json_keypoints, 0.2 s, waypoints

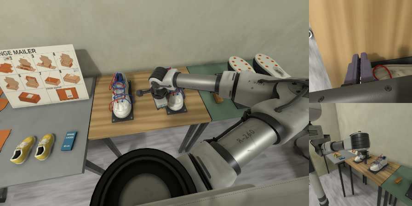R 624 -94 63, 13 -2 -99, 98 14 12, 4. Base. Head -9 54. Camera 243 -12 618, 59 -10 -80, -16 -99 0
{"arm": {"points": [608.6, -91.5, 182.1, 612.0, -95.4, 61.6, 635.6, -92.1, 64.5]}, "base": [0.0, 0.0, 0.000], "head": [-0.164, 0.935]}

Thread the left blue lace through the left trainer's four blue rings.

{"arm": {"points": [590.0, -85.8, 157.8, 582.7, -89.9, 37.7, 602.5, -87.0, 38.1]}, "base": [-0.1, 0.0, 0.000], "head": [-0.157, 0.929]}
